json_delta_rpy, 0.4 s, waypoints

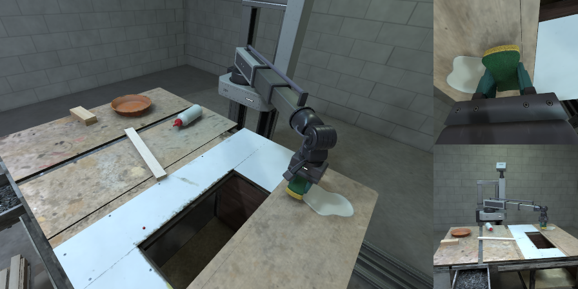R 493 556 42, 0 0 -100, 0 -100 0, 39. Camera 1059 650 552, -62 -50 -60, -66 75 6

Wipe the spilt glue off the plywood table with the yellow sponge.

{"arm": {"position": {"x": 0.2, "y": 0.0, "z": -23.1}, "grip": 0.41}}
